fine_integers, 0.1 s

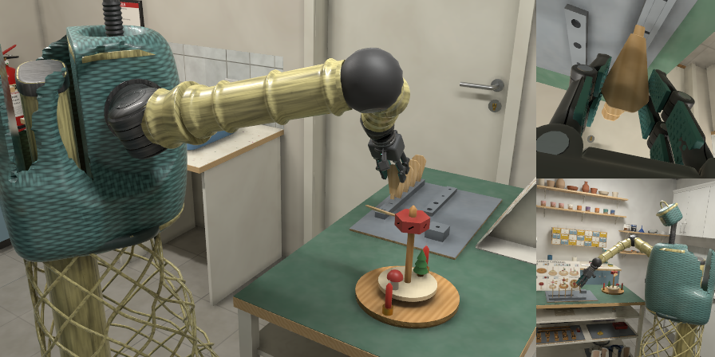R 768 -129 1009, 48 34 -81, -60 80 -2, 42. Base. Camera -107 -1533 1667, 31 87 -39, 94 -34 -2
76754,-12906,100923,-8115,24021,2352,4181,0,0,0

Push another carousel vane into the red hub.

75689,-15983,102193,-9684,25577,1792,3219,-2,1,-5
